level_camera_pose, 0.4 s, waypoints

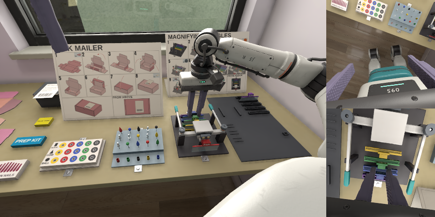R 119 371 413, 0 100 0, -100 0 -9, 24. L -151 30 96, 0 100 0, 84 0 55, 128. Base. Head -33 40. Camera 416, 0 64 77, 100 0 0
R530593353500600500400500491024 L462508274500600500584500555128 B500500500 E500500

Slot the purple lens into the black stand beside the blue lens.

R530593353500600500400500491039
